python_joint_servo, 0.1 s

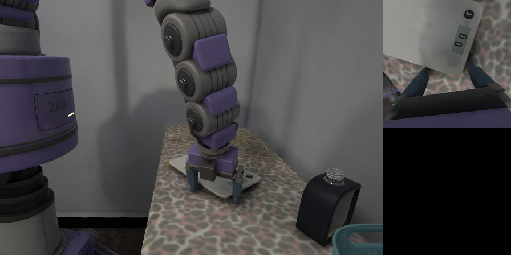R joints 10 25 6 19 28 11 61, 582 -76 750, 9 29 -95, 96 -29 0, 94. Torso joints 129. Camera 567 -549 1044, -9 95 -29, 99 11 5
arm.servo_j([0.181, 0.440, 0.099, 0.331, 0.491, 0.192, 1.066])
arm.gripper.move(0.094)
torso.move(0.129)

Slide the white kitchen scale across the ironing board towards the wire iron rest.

arm.servo_j([0.153, 0.436, 0.097, 0.338, 0.512, 0.184, 1.073])
